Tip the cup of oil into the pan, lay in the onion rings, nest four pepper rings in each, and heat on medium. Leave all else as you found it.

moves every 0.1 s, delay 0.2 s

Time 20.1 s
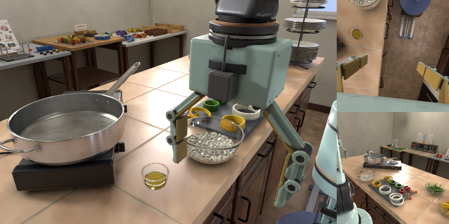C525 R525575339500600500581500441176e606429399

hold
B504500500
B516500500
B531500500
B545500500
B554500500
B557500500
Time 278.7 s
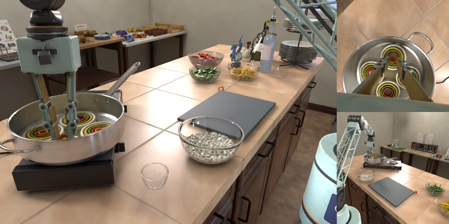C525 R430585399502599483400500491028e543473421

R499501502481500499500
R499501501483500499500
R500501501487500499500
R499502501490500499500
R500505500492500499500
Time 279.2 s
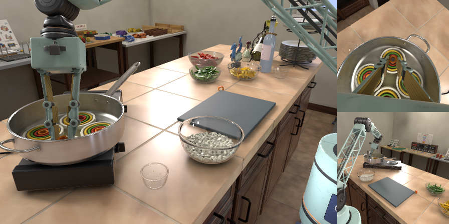C525 R430586400503591458400500491028e541476431

R500506500494500499500
R500504501
hold
hold
hold
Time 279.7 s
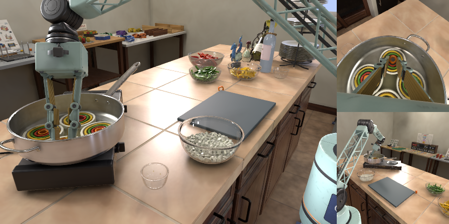C525 R430588400505586449400500491028e538479436

R500500500500500500515
hold
hold
hold
hold
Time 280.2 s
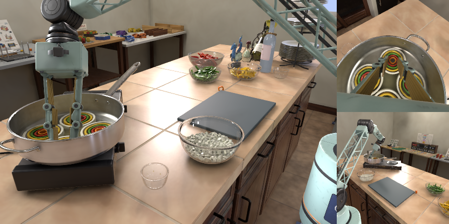C525 R430588400505586449400500491043e538479436

hold
R500496500
R500487500
R503473503
R508460508
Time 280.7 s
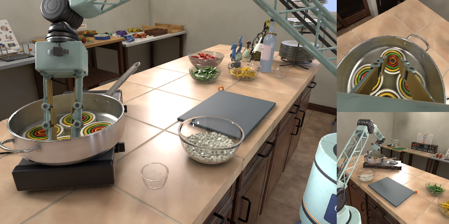C525 R430586400505586449400500491043e539479436

R516456517501500500500
R524460526502500500500
R531469535502500500500
R536479541503500499500
R538491543504500499500
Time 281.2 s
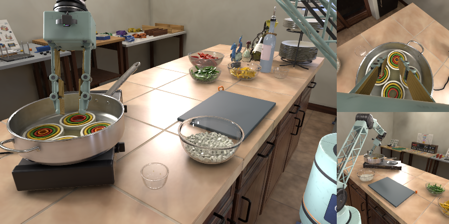C525 R437568408503587450400499491043e547469439

R539499543505500498500
R540503544506500498500
R539506545506500498500
R540507544506499498500
R539507544507499499500
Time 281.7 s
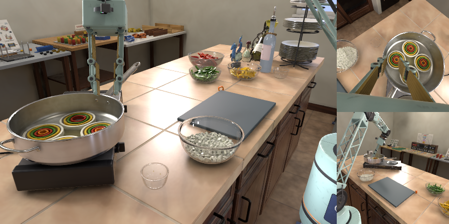C525 R457565430502590455400499493043e564454446

R539507544507500499500
R539507544507500498500
R539508545507500498500
R539508544507500498500
R540507543507500498500
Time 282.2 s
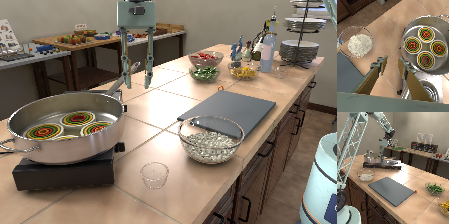C525 R479569455501593464400499494043e582443454

R539508544507500498500
R540508544506500498500
R540508545506500499500
R539508545507500499500
R539507544507500498500
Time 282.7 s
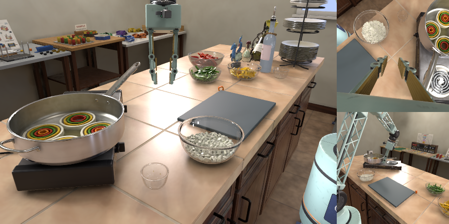C525 R499573477500596471400499495043e595437459

R539508544507500498500
R540509544507500498500
R540510544507500499500
R538510544507500499500
R539512544507500498500
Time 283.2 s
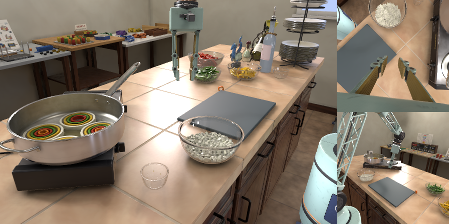C525 R519577499500598480400499496043e606434464

R539513544507500498500
R538514544507501499500
R538514543507501499500
R539515543507500498500
R538516543507500498500
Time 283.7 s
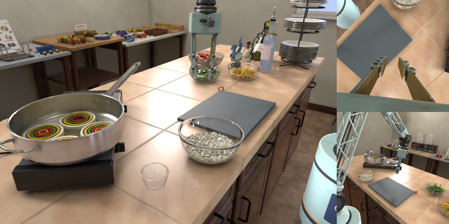C525 R539583522499599488400499497043e615432470

R538518543507500499500
R538519542506501499500
R538520542506501499500
R537521542
R536522541504500498500
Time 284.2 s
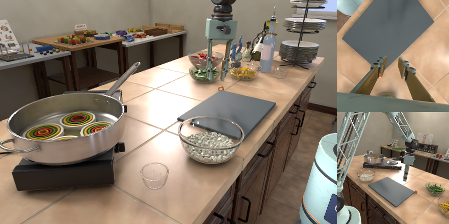C525 R558592543498600496400498498043e620433478

R534524539504500498500
R528524531
R520520521
R510515512
hold
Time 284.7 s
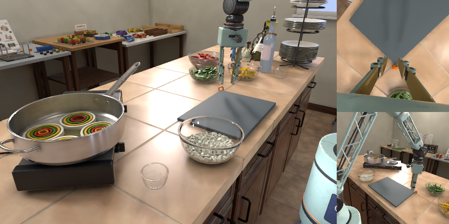C525 R574603560499600498400499498043e623437491

R500502501
hold
R500501500
hold
R500501500
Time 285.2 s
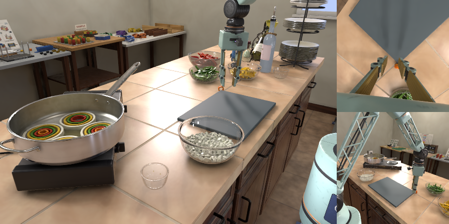C525 R575605561500600500400500498043e622438492

R500506501
R500511502
R501514503
R501513505
R500509509
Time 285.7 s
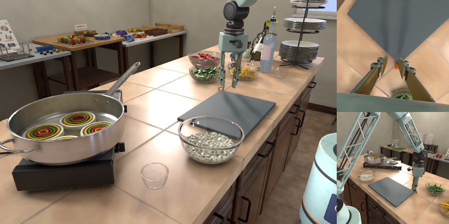C525 R575609562500600500400500498043e620439494

R500504514
R500499515
R500496514
R499492510
R498488507
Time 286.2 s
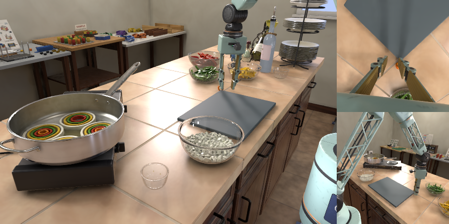C525 R575610568500600499400500498043e619442499

R494488506
R491490508
R489493509
R489493509
R489494509
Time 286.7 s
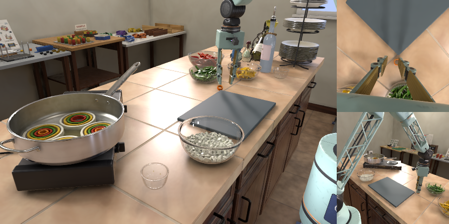C525 R572605571500600500400500498043e620441498

R490495507
R494497505
hold
R500500500
hold
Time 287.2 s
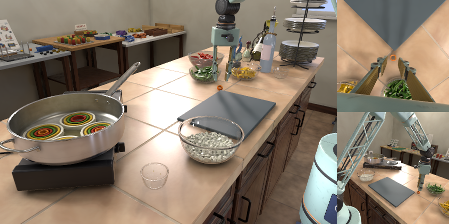C525 R568603575500600500400500498043e617443499

hold
hold
hold
hold
hold
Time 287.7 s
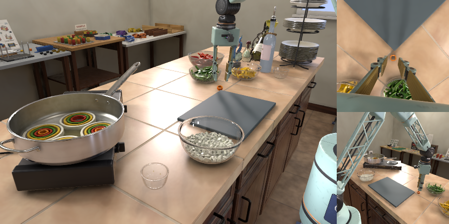C525 R568603575500600500400500498043e618443499

hold
hold
hold
hold
hold
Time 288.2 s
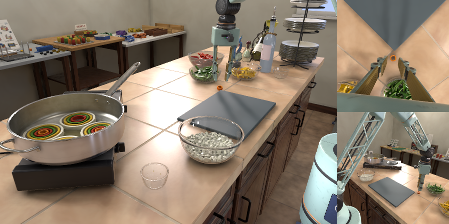C525 R568603575500600500400500498043e618443499

hold
hold
R502503497502500501500
R503506494505500503500
R502510494510500505500
